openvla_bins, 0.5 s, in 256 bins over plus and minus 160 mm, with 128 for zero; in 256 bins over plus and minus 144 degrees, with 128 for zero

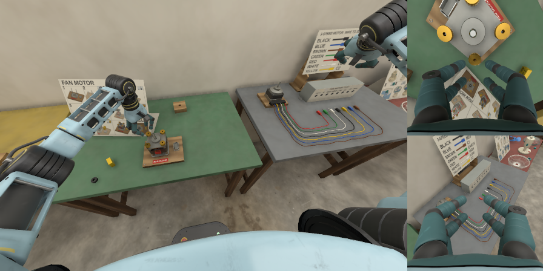R 518 -266 462, 58 -11 81, 71 56 -43, 28, tips 18 -22 131, 19 22 131, -19 22 131, -19 -23 131. L -279 -33 634, 0 61 79, -61 63 -49, 32, tips 18 24 131, 19 -24 131, -19 -24 131, -19 24 131. Base. Camera 1445, 0 -61 -79

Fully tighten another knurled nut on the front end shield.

128 128 128 128 128 128 64 128 128 128 128 128 128 128 128 128 128 128 128 128 137 138 128 128 128 73 128 128 128 128 128 128 128 128 128 128 128 128 128 128 128
